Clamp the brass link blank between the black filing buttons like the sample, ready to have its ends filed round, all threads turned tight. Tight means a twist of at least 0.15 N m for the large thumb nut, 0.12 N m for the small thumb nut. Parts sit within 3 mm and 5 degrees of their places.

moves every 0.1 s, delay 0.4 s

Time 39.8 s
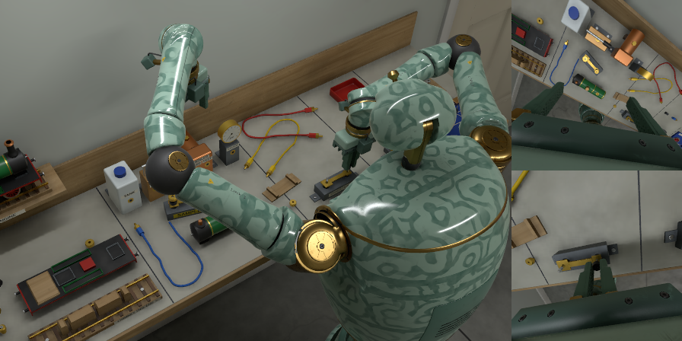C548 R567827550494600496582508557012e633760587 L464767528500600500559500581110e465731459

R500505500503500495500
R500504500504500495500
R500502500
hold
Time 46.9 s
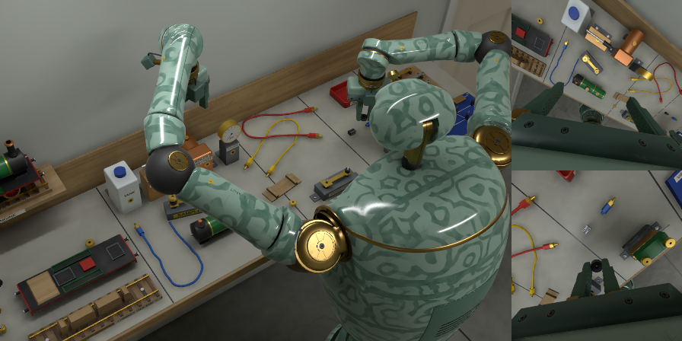C548 R577814582500600501600500501018e651754584 L464767528500600500559500581110e465731459

R471504451499496501500
R473509454499496500500
R476513460500495500500
R484516473500495501500
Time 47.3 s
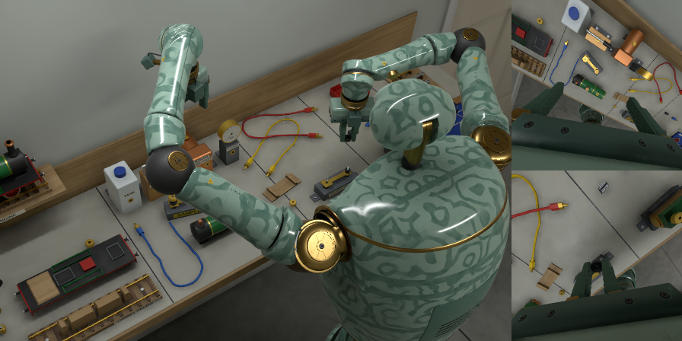C548 R564815561500600501600500508018e634754586 L464767528500600500559500581110e465731459

R492516486499497501500
R498511495
R499504498
hold
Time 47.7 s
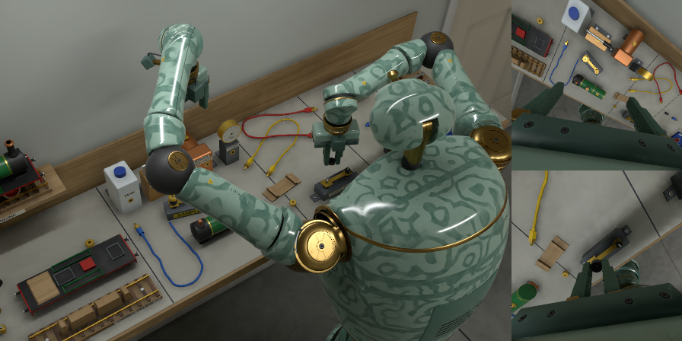C548 R553819544501600501599499514018e615755584 L464767528500600500559500581110e465731459

hold
hold
R501501498500500502500
R501503497500500503500
